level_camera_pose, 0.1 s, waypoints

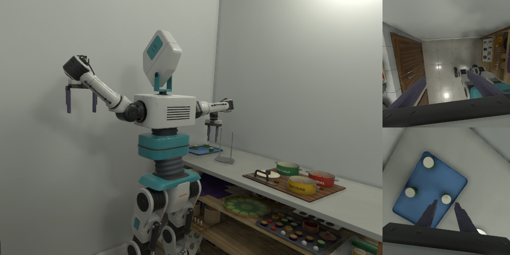R 195 426 2207, 0 100 0, 93 0 -36, 52. L -580 166 1484, 0 100 0, 69 0 72, 128. Base. Camera 527, 1 15 99, 100 -6 0
R549606802500600500593500464052 L355541621500600500569500572128 B500500500

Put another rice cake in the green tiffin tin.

R549620802500600501593500464052
